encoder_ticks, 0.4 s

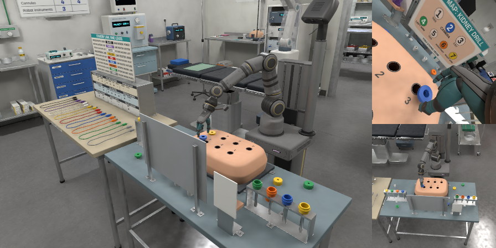R joints 23 7 1 112 29 28 -44, 494 -122 158, 1 0 -100, 100 0 1, 37, tips 13 5 105, 13 73 106, 5 36 62. Torso joints 471. Base. Camera 1370 760 757, -60 -69 -40, -74 67 -4
2308,2130,2054,3324,2374,2372,1548,37,13,5,105,13,73,106,5,36,62,471,0,0,2048

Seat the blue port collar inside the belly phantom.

2309,2132,2056,3330,2381,2363,1541,37,13,5,105,13,73,106,5,36,62,471,0,0,2048
